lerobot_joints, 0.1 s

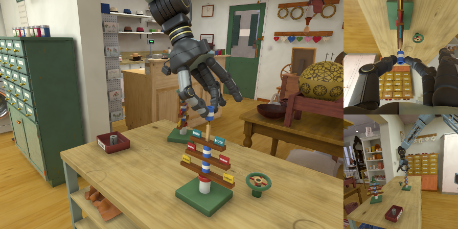R joints 61 32 21 106 -57 46 22, 468 -580 270, -16 -46 -88, 91 -40 4, 17, tips 0 -21 176, 30 105 172, 0 19 177, -30 95 176. Torso joints 632. Camera -91 -700 431, 89 34 -31, 37 -93 1
{"j1.pos": 61.0, "j2.pos": 32.5, "j3.pos": 20.7, "j4.pos": 105.8, "j5.pos": -56.9, "j6.pos": 45.9, "j7.pos": 22.0, "grip.pos": 11, "thumb_x.pos": 0.0, "thumb_y.pos": -21.1, "thumb_z.pos": 175.6, "index_x.pos": 30.3, "index_y.pos": 104.6, "index_z.pos": 172.4, "middle_x.pos": 0.0, "middle_y.pos": 19.0, "middle_z.pos": 177.4, "ring_x.pos": -30.3, "ring_y.pos": 94.5, "ring_z.pos": 175.8, "t1.pos": 632.3}

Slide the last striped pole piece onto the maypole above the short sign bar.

{"j1.pos": 59.8, "j2.pos": 34.4, "j3.pos": 19.1, "j4.pos": 106.3, "j5.pos": -59.0, "j6.pos": 44.0, "j7.pos": 24.6, "grip.pos": 1, "thumb_x.pos": 0.0, "thumb_y.pos": -13.6, "thumb_z.pos": 172.7, "index_x.pos": 30.3, "index_y.pos": 104.5, "index_z.pos": 172.5, "middle_x.pos": 0.0, "middle_y.pos": 9.0, "middle_z.pos": 173.7, "ring_x.pos": -30.3, "ring_y.pos": 94.6, "ring_z.pos": 175.7, "t1.pos": 632.3}
